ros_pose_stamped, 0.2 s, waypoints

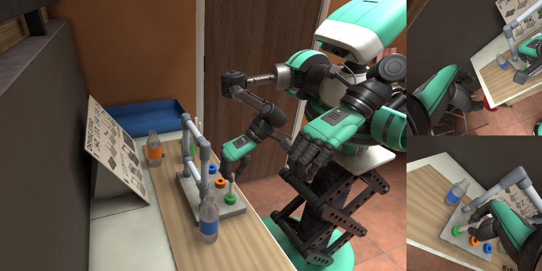R 500 40 142, 5 -8 -100, 100 -4 5, 5, tips 15 34 125, 24 52 125, 9 55 126, -10 43 56, -22 42 51. L 438 248 318, 0 0 -100, -100 4 0, 60, tips 15 -9 124, 21 -84 126, 4 -84 126, -13 -85 122, -27 -87 109. Camera 811 553 639, -33 -79 -51, -92 38 1
right_pose: {position: {x: 0.5000, y: 0.0403, z: 0.1422}, orientation: {x: 0.721, y: 0.692, z: -0.009, w: 0.044}}
right_gripper: {position: 0.0050}
right_thumb: {thumb_x: 0.0145, thumb_y: 0.0336, thumb_z: 0.1245}
right_index: {index_x: 0.0236, index_y: 0.0525, index_z: 0.1247}
right_middle: {middle_x: 0.0089, middle_y: 0.0547, middle_z: 0.1264}
right_ring: {ring_x: -0.0105, ring_y: 0.0426, ring_z: 0.0560}
right_little: {little_x: -0.0220, little_y: 0.0419, little_z: 0.0510}
left_pose: {position: {x: 0.4381, y: 0.2482, z: 0.3178}, orientation: {x: -0.693, y: 0.721, z: -0.001, w: 0.000}}
left_gripper: {position: 0.0596}
left_thumb: {thumb_x: 0.0148, thumb_y: -0.0094, thumb_z: 0.1244}
left_index: {index_x: 0.0211, index_y: -0.0839, index_z: 0.1255}
left_middle: {middle_x: 0.0039, middle_y: -0.0841, middle_z: 0.1258}
left_ring: {ring_x: -0.0127, ring_y: -0.0849, ring_z: 0.1215}
left_little: {little_x: -0.0273, little_y: -0.0867, little_z: 0.1091}

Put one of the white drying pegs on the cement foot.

right_pose: {position: {x: 0.4994, y: 0.0412, z: 0.1418}, orientation: {x: 0.720, y: 0.692, z: -0.011, w: 0.043}}
right_gripper: {position: 0.0047}
right_thumb: {thumb_x: 0.0155, thumb_y: 0.0336, thumb_z: 0.1245}
right_index: {index_x: 0.0246, index_y: 0.0535, index_z: 0.1247}
right_middle: {middle_x: 0.0079, middle_y: 0.0556, middle_z: 0.1264}
right_ring: {ring_x: -0.0107, ring_y: 0.0426, ring_z: 0.0558}
right_little: {little_x: -0.0216, little_y: 0.0419, little_z: 0.0511}
left_pose: {position: {x: 0.4385, y: 0.2483, z: 0.3178}, orientation: {x: -0.693, y: 0.721, z: -0.001, w: 0.000}}
left_thumb: {thumb_x: 0.0148, thumb_y: -0.0098, thumb_z: 0.1243}
left_index: {index_x: 0.0211, index_y: -0.0840, index_z: 0.1255}
left_middle: {middle_x: 0.0040, middle_y: -0.0843, middle_z: 0.1258}
left_ring: {ring_x: -0.0127, ring_y: -0.0851, ring_z: 0.1215}
left_little: {little_x: -0.0276, little_y: -0.0866, little_z: 0.1087}
